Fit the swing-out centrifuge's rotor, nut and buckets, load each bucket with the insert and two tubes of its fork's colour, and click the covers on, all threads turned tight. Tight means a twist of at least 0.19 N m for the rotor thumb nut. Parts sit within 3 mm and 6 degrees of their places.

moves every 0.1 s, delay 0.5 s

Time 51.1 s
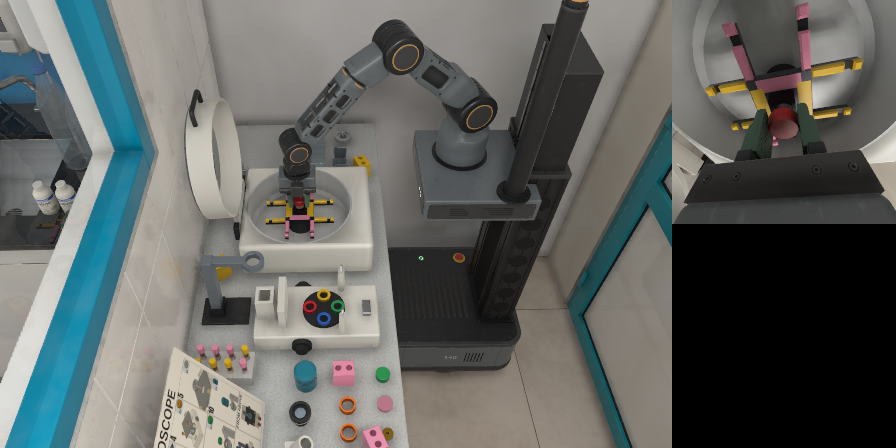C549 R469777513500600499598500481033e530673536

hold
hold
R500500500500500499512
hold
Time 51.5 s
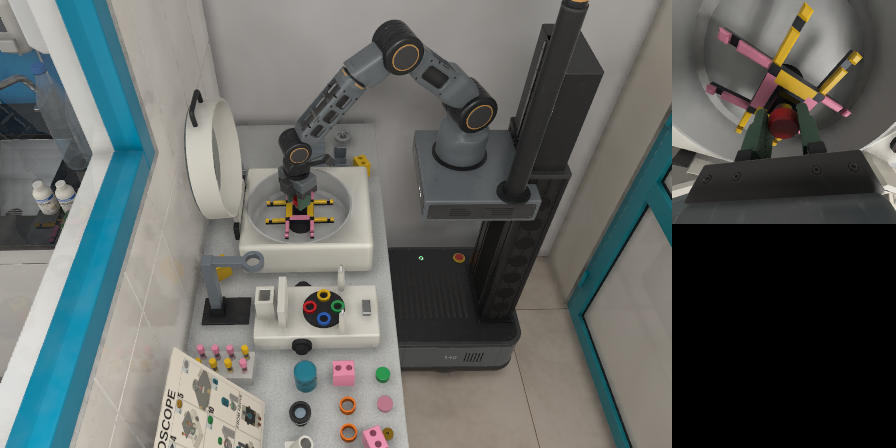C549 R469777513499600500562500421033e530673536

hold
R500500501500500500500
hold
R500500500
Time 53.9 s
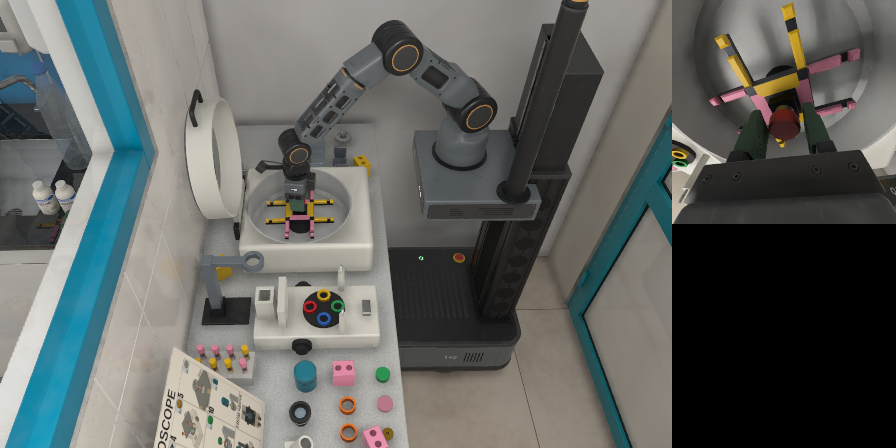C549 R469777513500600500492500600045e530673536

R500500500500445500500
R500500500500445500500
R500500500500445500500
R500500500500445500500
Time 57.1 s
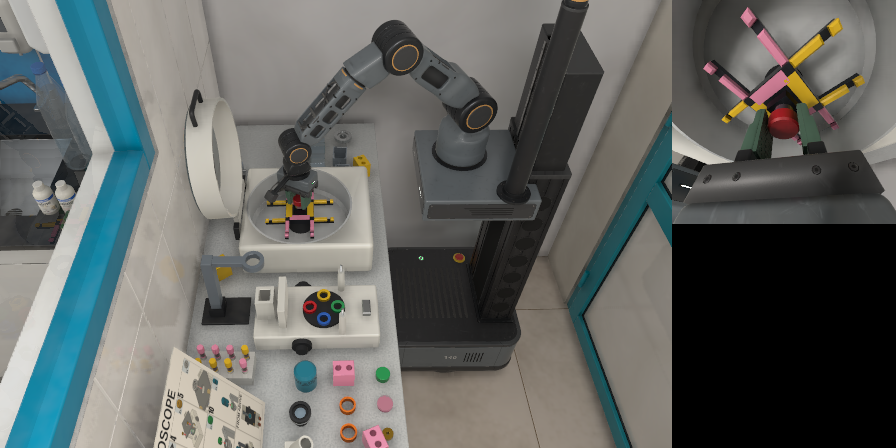C549 R469778513501600500424501564032e529673536

R498500500501560500500
R498500500501560500500
R498500500501559500500
R499500500501559500500
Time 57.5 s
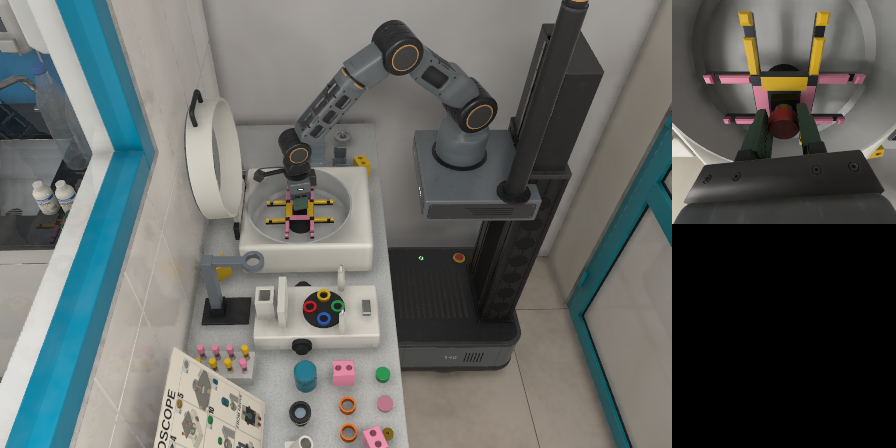C549 R469778513501600499501501600032e529674536

R499500500501559500500
R499500500501561500500
R499500501501560500500
R499500501501560500500
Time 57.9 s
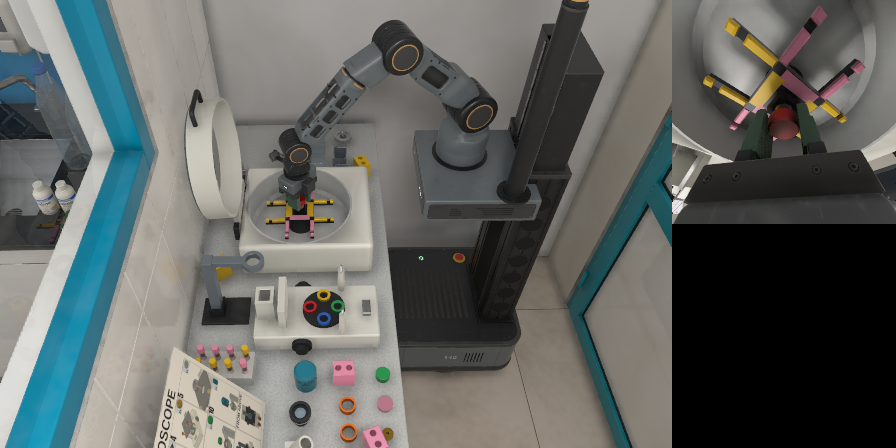C549 R469778513500600499578501563032e529673536

R499500501501558500500
R499500501501549500500
R500500500500537500500
R500500500500521499500
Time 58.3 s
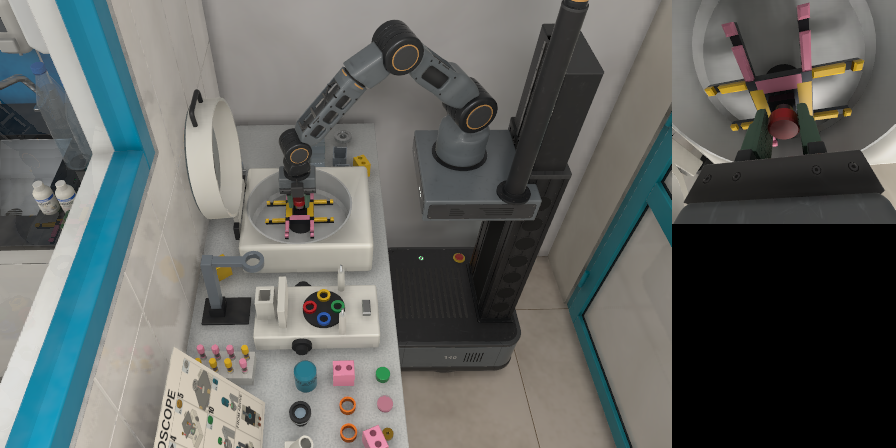C549 R469778513499600499598500481032e530673536

hold
R500500500500501500500
hold
hold
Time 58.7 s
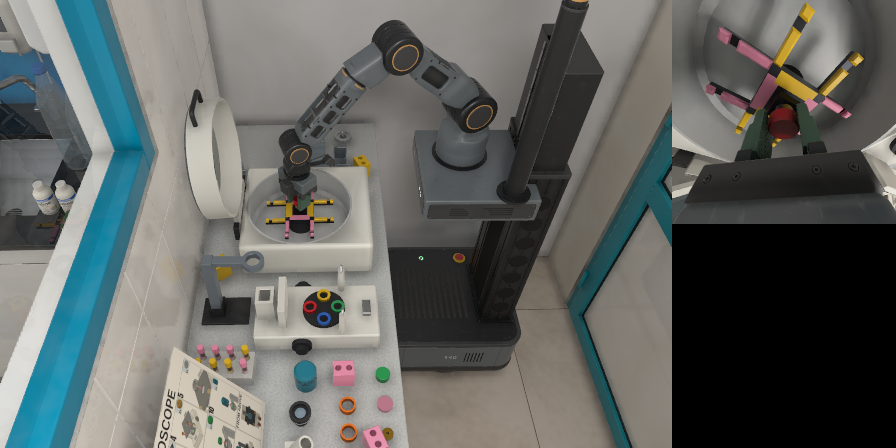C549 R469778513499600500562500421032e530673536

R500500500500500500512
hold
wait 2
R500500501500497500500
R500500501500485500500
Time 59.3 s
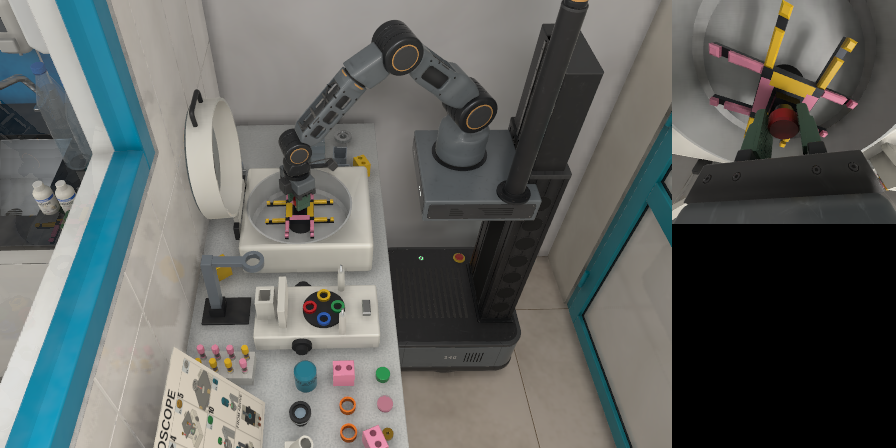C549 R469778513499600500556500417032e530673536

R500500500500470499500
R500500500500455499500
R500500500500446500500
R500500500500443500500
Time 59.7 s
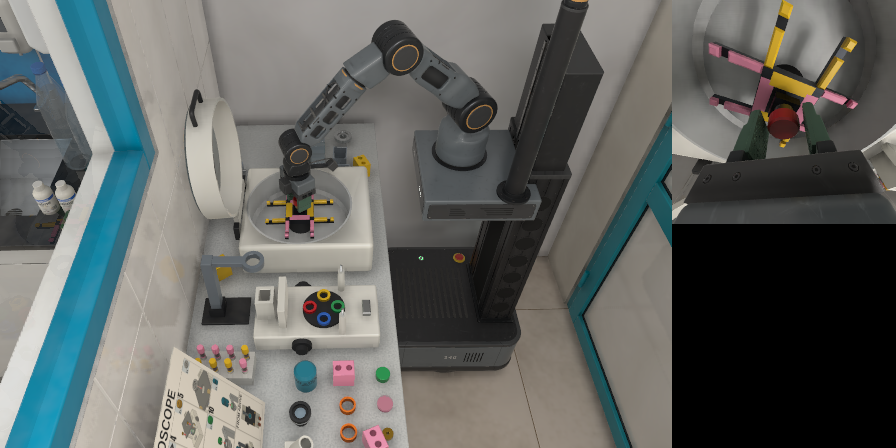C549 R469778513499600500558500418044e530673536

R500500500500442500500
R500500500500441500500
R500500500500442500500
R500499500500442500500
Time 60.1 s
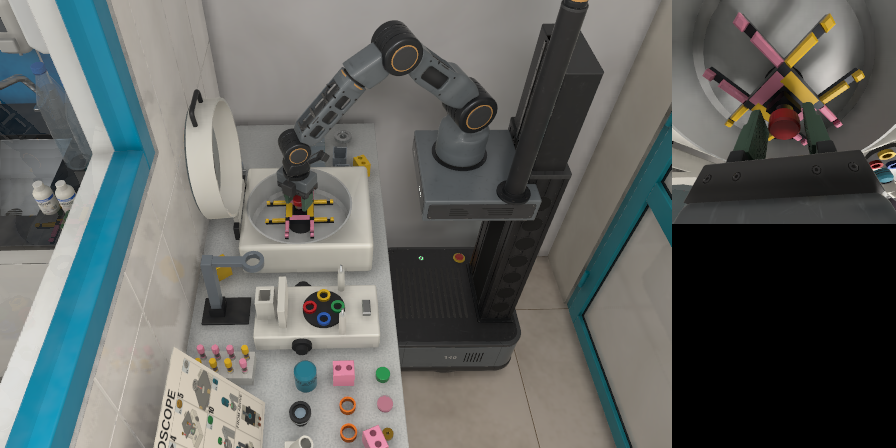C549 R469778513500600500594500465044e529674536

R500500500500442499500
R500500500500442499500
R500500500500442500500
R500500500499442500500
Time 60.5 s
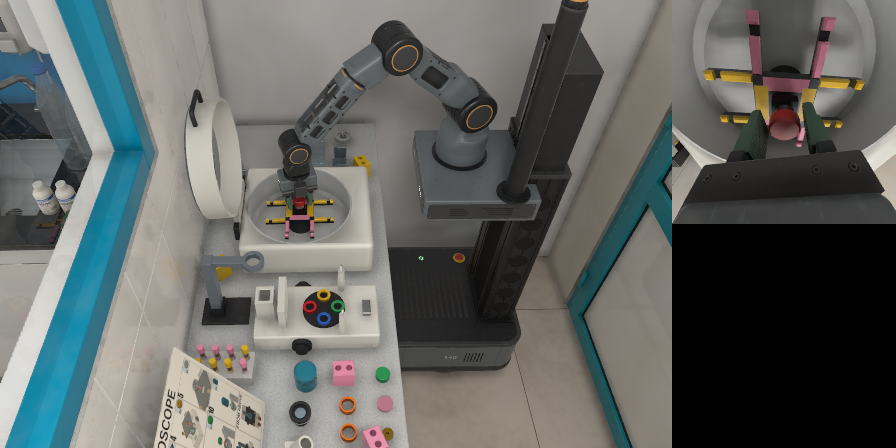C549 R469778513500600500588500547044e529673536

R500500500500442500500
R499500500500441500500
R500500500500442500500
R500500501500443499500
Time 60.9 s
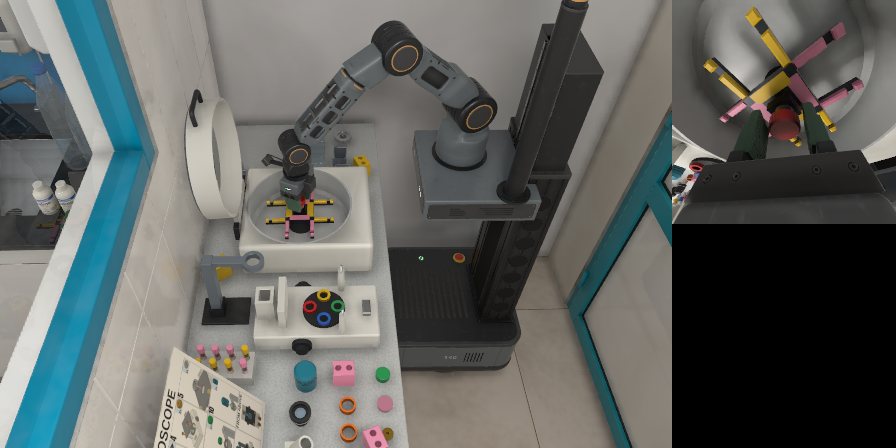C549 R469778513500600500522500598044e529674536

R500500500500444499480
R500500500500453500500
R500500500500464500460
R500500500500480500460
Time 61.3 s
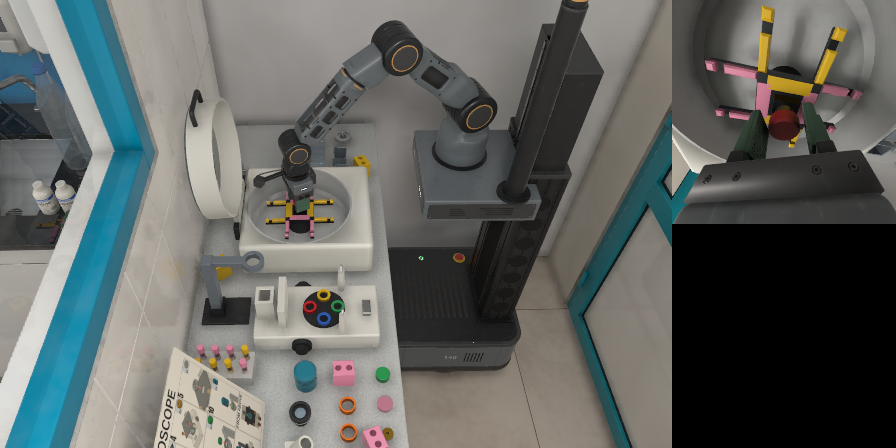C549 R469778513500600500441500580044e529674536

R500500500500493500465
hold
R499500500500503500500
R499500500500515501500
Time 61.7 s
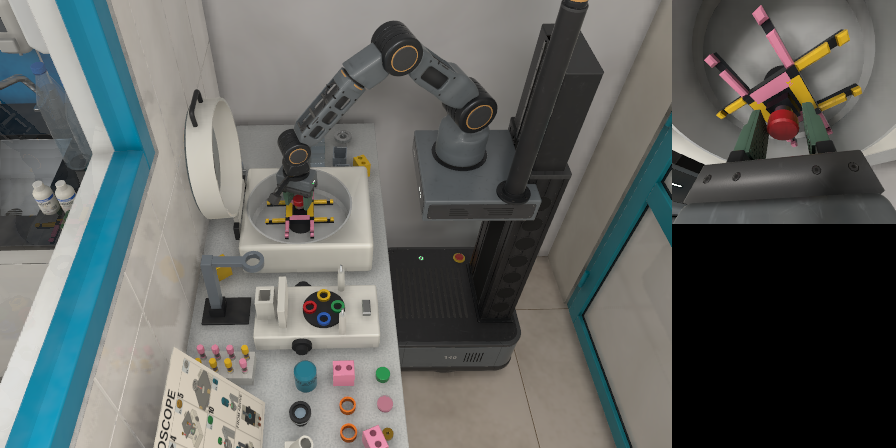C549 R469778513500600500403500524035e529674536

R499500500500530501500
R499500500500543500500
R499500500500551501500
R499500500500555501500
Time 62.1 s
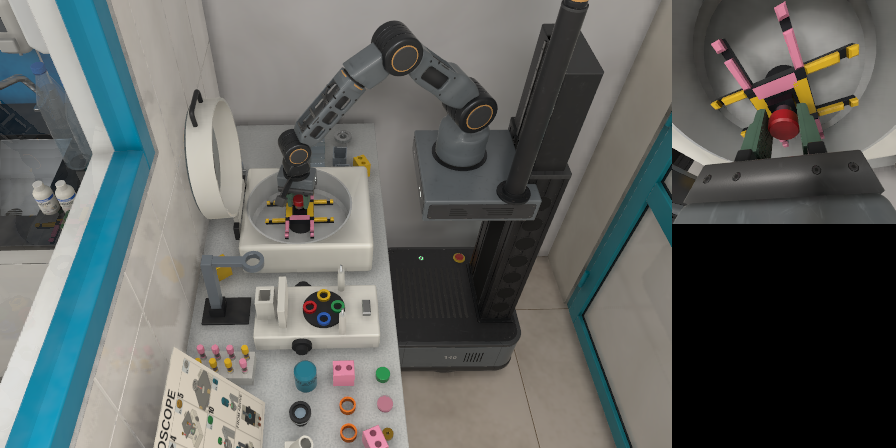C549 R469778513501600500402501519033e529674536

R499500500500556500500
R499500500501556500500
R500500500501556501500
R500500500501556501500
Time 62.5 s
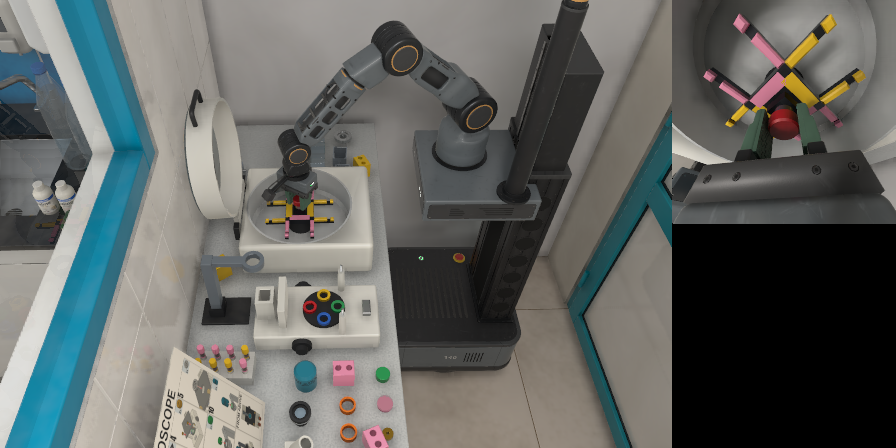C549 R469778513501600500428500569033e529674536

R500500500501556500500
R499500500501556500500
R499500500501556500500
R499500500501556500500
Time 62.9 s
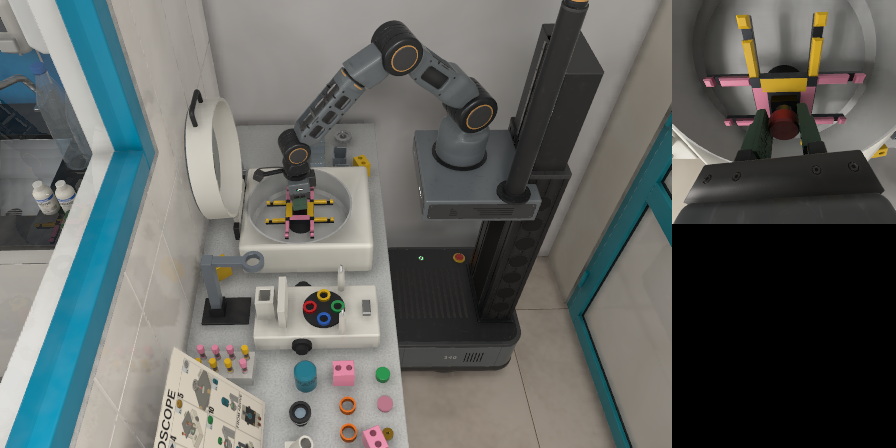C549 R469778513500600499512501599033e529674536

R499500500501554500500
R499500499501545500500
R499500499501535500500
R499500499500521500500
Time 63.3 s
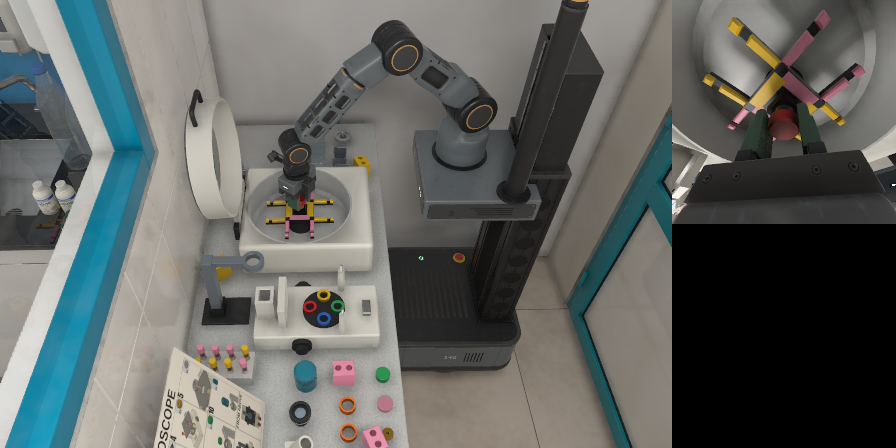C549 R469778513500600499574501567033e529674536

hold
hold
hold
R499500500500502500514
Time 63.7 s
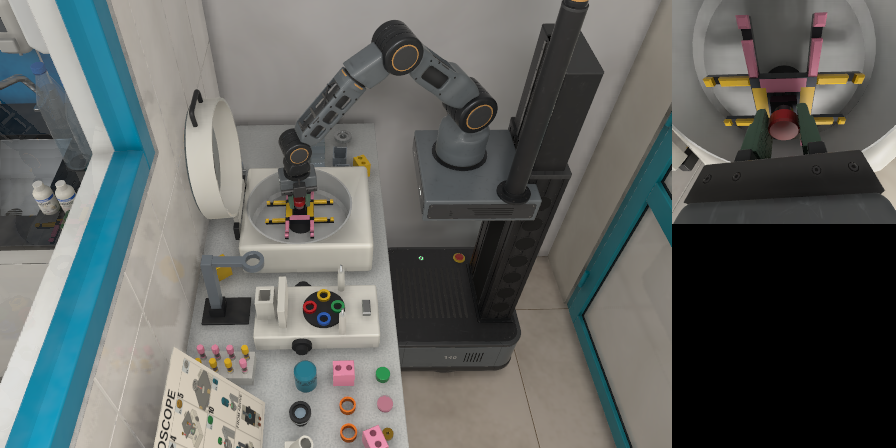C549 R469778513500600500600500508033e529673536

hold
hold
hold
hold
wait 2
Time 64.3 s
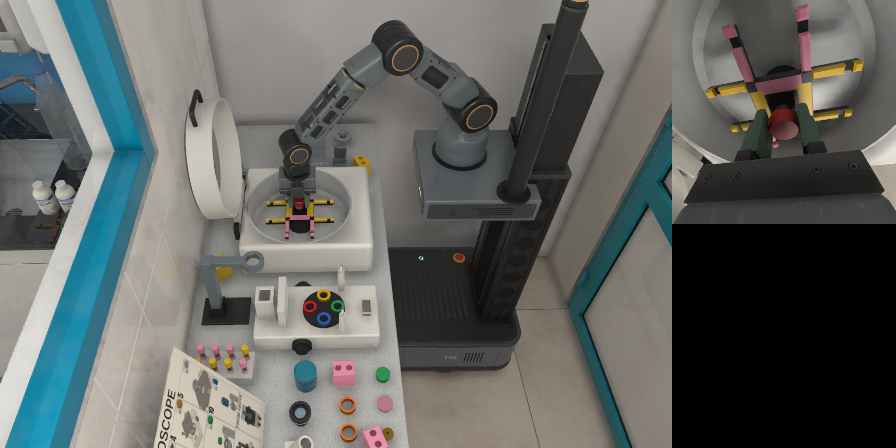C549 R469778513500600500600500502033e529674536

hold
R500491500
R500482502500498500500
R499475511500491500500
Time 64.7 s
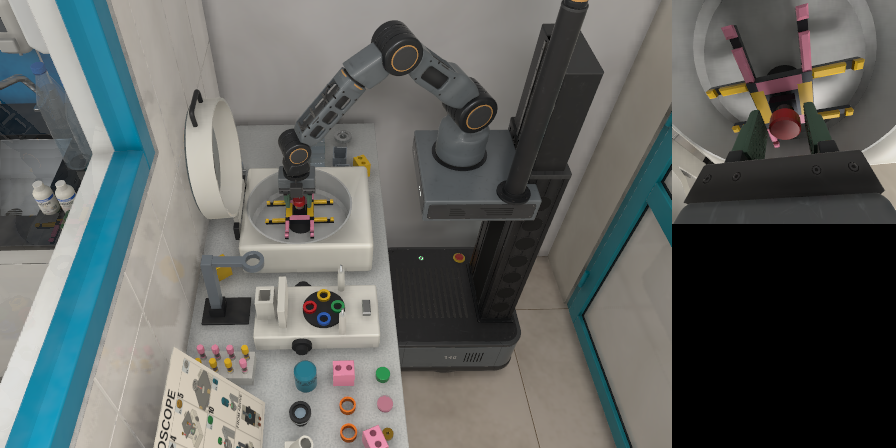C549 R469778513500600500600500500047e529674536

R497475523500483500532
R494482538500472500500
R493491549500463500500
R492498554500458500500
R492502555500457500500
